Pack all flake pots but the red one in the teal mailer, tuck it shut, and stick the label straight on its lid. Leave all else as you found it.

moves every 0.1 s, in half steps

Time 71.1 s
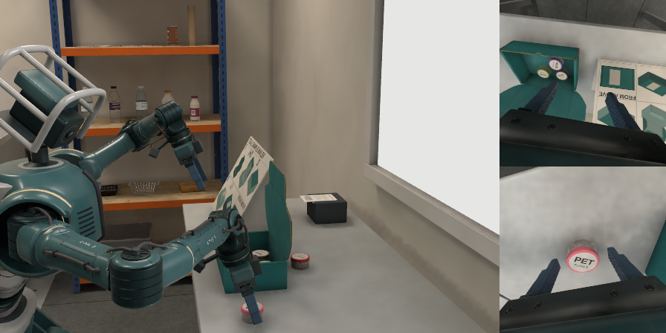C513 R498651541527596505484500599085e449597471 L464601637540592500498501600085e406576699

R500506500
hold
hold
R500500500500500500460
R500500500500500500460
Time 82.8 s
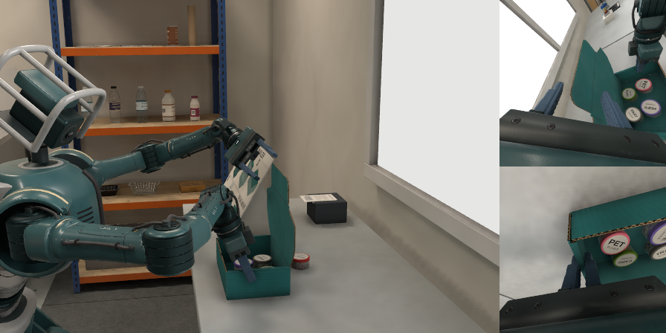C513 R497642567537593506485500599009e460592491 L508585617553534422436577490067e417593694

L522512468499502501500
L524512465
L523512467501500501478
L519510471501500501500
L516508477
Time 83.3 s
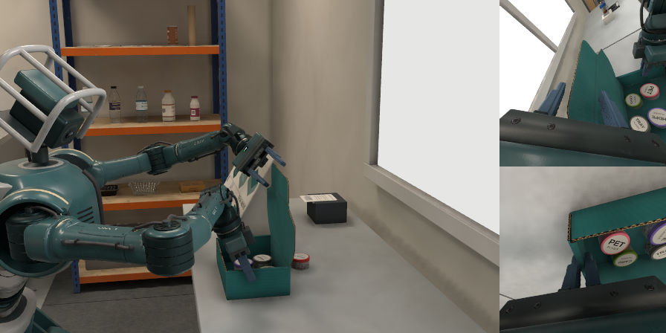C513 R497642567537593506485500599009e460592491 L513588608552535422435576491055e424594689

L515508481
L511508483
L508506486
L505504491
hold
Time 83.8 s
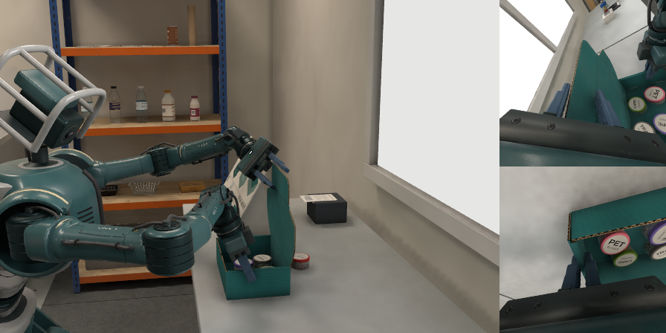C513 R497642567537593506485500599009e460592491 L516590604552535422435576491045e427594686

hold
L500500500500500500496
hold
L500500500500500497497
L493498499501500490500
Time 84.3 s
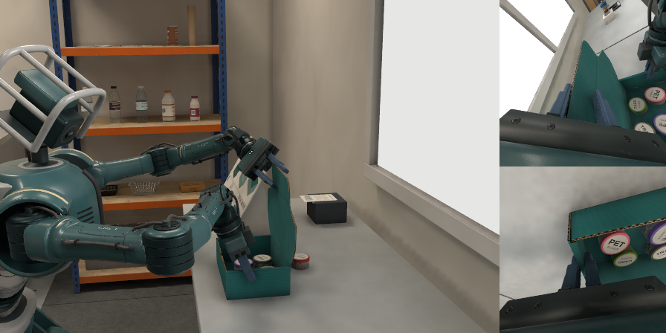C513 R497642567537593506485500599009e460592491 L516589604552534422436576491039e427594686

L483496498504500481492
L479498496503500476500
L479500496502500472490
L477504498505500469490
L477510498505500466493e474516522
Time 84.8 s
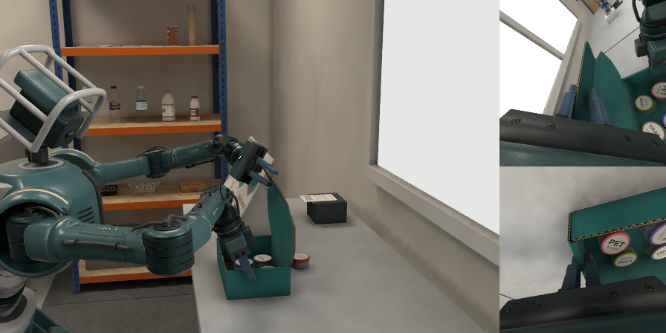C513 R497642567537593506485500599009e460592491 L511589603557526422451587493025e421597691

L479514499505500466500e477516519
L480518498505500466492
L483524498505500466500
L486522498503500465496
L490526499505500466500
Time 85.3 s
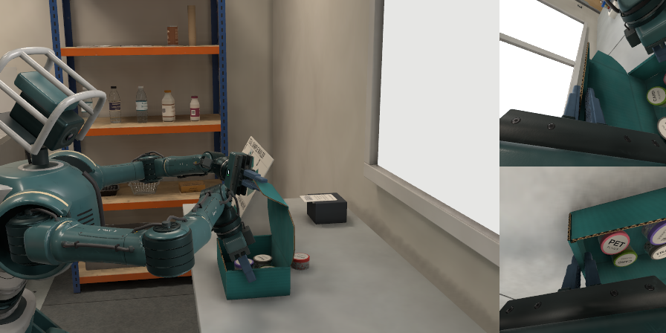C513 R497642567537593505485500599009e460592491 L505594603563510423482598498011e415603695

L494526500503500467497
L497528500503500470500
L500522500505500472495
L501520499505500474500
L501512499504500479500
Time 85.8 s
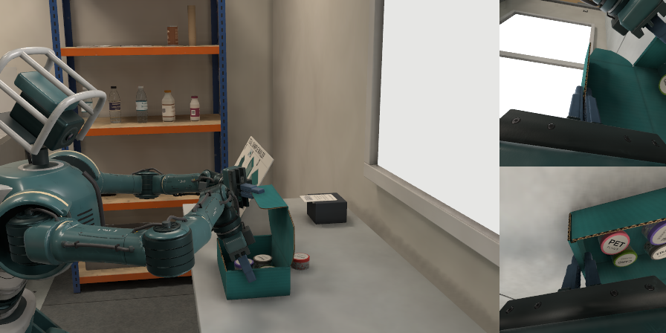C513 R497642567537593505485500599009e460592491 L504599603564496423507600501003e413617694

hold
L503506500
R500500500
hold
hold
L501502501503500503540
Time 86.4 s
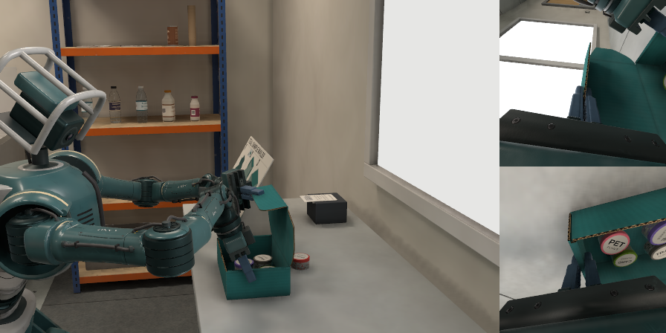C513 R497642567537593505485500599009e460592491 L504600603564492423515599501002e413621692

L500500503506500505540
L497496503510500507540
R500500500500500500536 L496490507513500509540
L493488510516500512540
L490490510517500514534
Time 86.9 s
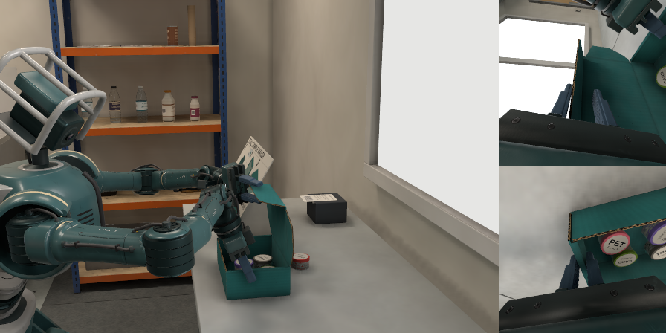C513 R497642567537593505485500599019e460592491 L503598604564503423507599510040e413611696

L482492516520500516500
R500498500 L474494522522500521500
R500486500 L466498531523500522500
R501470499500498500500 L460500534528500523500
R506450497501494499500 L464502535530502517500e482458513
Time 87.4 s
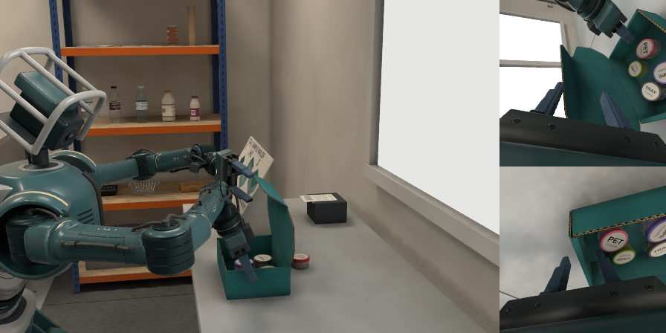C513 R497640567537593506485500599045e460591491 L497597610561527426492595529065e408600700

R511436494501490496537 L473502529530504512517
R521426489503482491500 L485502522531508505500
R529426486505474489500 L495502517532514498500
R536428485507468487500 L505502513534516493500
R538430483507466487500e482482469 L507502512534516490500
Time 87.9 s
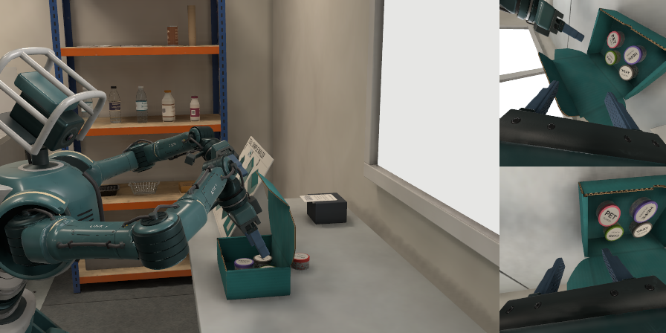C513 R502622565541590515469498595067e457586485 L492598616554551433490583556082e409593700

R536430485505466486500 L507502512532516489500
R535428483507466484500 L506504514532516489500
R535432483507466487500 L507504512534516490500
R532436483505470489500 L507502512534516490500
R524452489504476490500 L507500512532516489500
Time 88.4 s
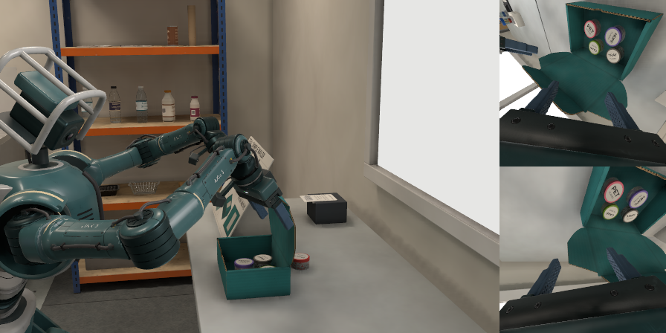C513 R512604561544583534441499581082e454583480 L494598619550565443508562578082e413589697

R514470494503484491500 L508502515531514491500
R508486497 L508502515534516490500
L508502515534516490500
L508500515532516489500
R500500500 L509500517532516489500
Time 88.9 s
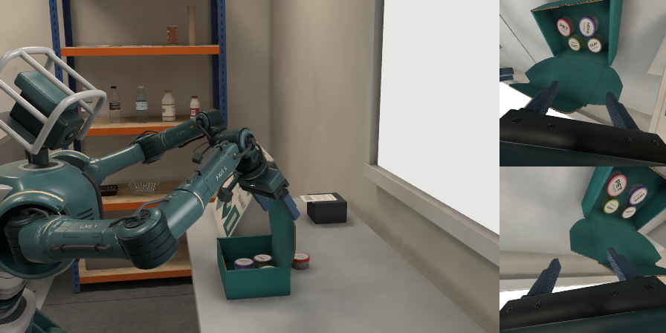C513 R515598559544581539434500575082e453583479 L496599624550576458527532591082e416585694

L512500519532516489500
L515498522532514492500
L521498530529512492500
L524496536524512492500
L521496533515508495500
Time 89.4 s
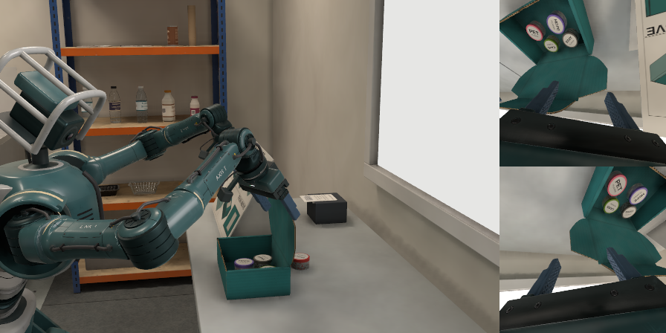C513 R515598559544581539434500575082e453583479 L500598630552581472540506591082e419582692

L519496526
L510498515
L503500506500500500500
hold
hold
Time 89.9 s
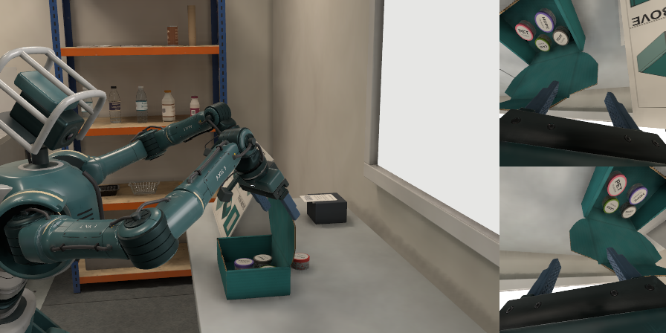C513 R515598559544581539434500575082e453583479 L503598635552582475542501591082e419581691

R504506504 L504506498
R509514508 L510514495
R516526515500498503500 L517524494
R520534519 L521530492500500503500
R522536521 L525534491
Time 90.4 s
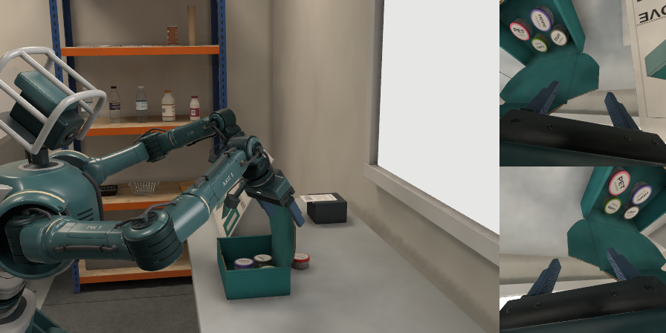C513 R518604563543581539433500574082e455585482 L507603633551582475542501591082e421583690

R520534519500500500478 L525534491500498500478e512504490
R519530515 L520530494500498500500
R516526512 L514522494
R512522511e503502506 L512520493
R509518508 L511518494
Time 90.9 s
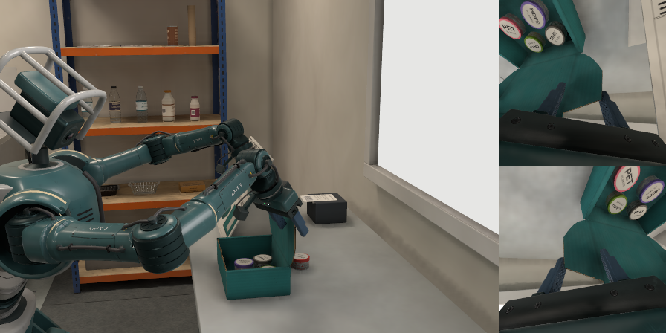C513 R522611566543581539433499574060e457587485 L512610631551582475542502591060e424585688

R506510505 L508514497
R504510504 L506510497
hold
hold
R500500500500500500496 L500500500500500500496
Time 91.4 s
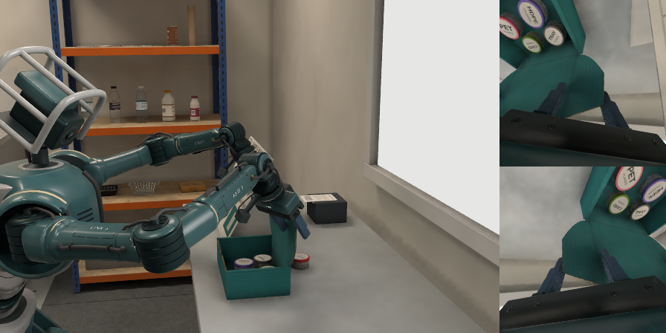C513 R523613567543581539433499574060e458588486 L513612631551582475542502591059e425586687

hold
R499500499500502500500 L499500501500498500500
R490500493500510500500 L487500505500490500500
R480498486500518500480 L476498508500482500480
R476498488500524500500 L472496504500478500500
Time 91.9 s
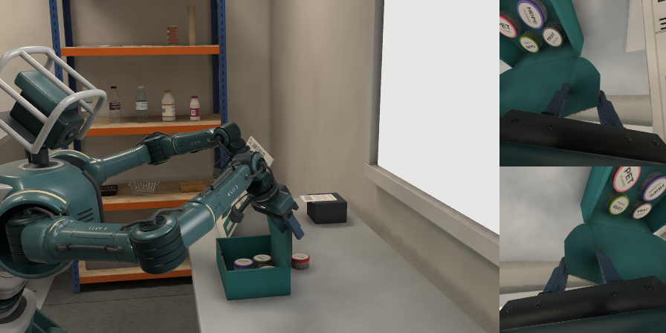C513 R520612565546581535440500580043e457587484 L509612632553582480533501594043e423585688

R473498497500524500478 L473498494500478500477
R473500508500522500500 L477498484500478500500
R472500515500522500487 L478498477500478500487
R474500519500524500500 L481498474500476500500
R478500523500524500492 L485500472500476500491
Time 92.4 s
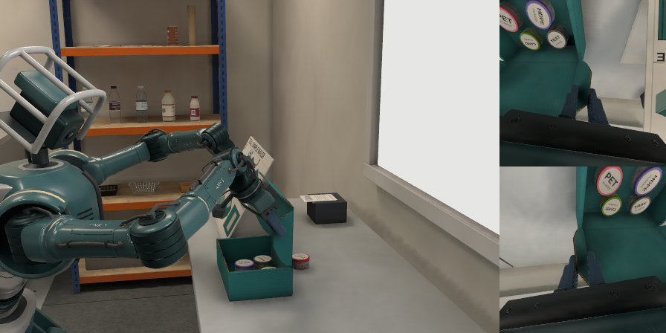C513 R514612567553581524459500591013e457585485 L504611628556582493512501599013e423582688

R482500525500526500500 L491498472500474500492
R487500523499526501500 L495498476500472500500
R489500520499528501500 L499498477500472500500
R495500517500528500492e510482536 L501500482500472500492
R498500514500528500500 L501498484500472500500
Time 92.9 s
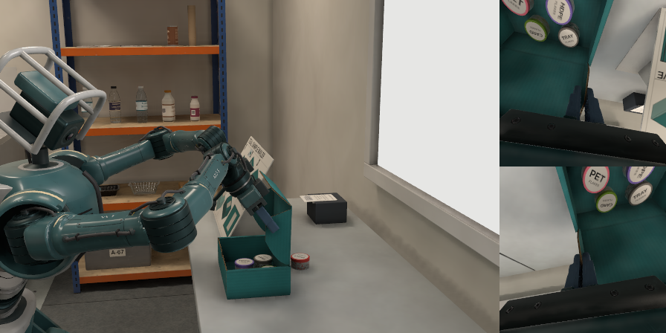C513 R511612572557581509483500599002e460581494 L503611623556582508486500599005e429579681

R498500511500526500500 L501500487500474500500
R499500510501516501500 L501500490500486500500
R497500506
R494502503503498497500 L497502494500502497500
R490504502503496491500 L491504495501502490500
